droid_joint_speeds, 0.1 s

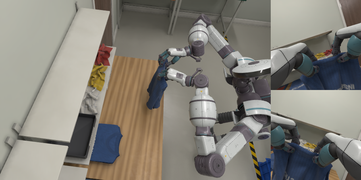R joints 146 52 -81 131 47 -71 88, 703 -58 1202, 54 31 -78, 82 0 57, 2, tips 22 47 152, 30 68 154, 5 70 154. L joints 132 49 -65 130 46 -79 81, 704 53 1200, 53 -31 -79, -83 0 -56, 1, tips 23 -49 152, 29 -71 154, 6 -70 154. Torso joints 289. Base. Camera 853 895 2194, 1 -59 -81, -99 -11 7

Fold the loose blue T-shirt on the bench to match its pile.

[0.00, 0.02, 0.00, 0.01, 0.00, 0.01, 0.00, 1.00, 0.000, 0.000, 0.000, 0.000, 0.000, 0.000, 0.000, 0.000, 0.000, 0.01, -0.01, 0.00, 0.00, 0.00, -0.02, 0.01, 1.00, 0.000, 0.000, 0.000, 0.000, 0.000, 0.000, 0.000, 0.000, 0.000, 0.000, -0.063, -0.146, -0.01]
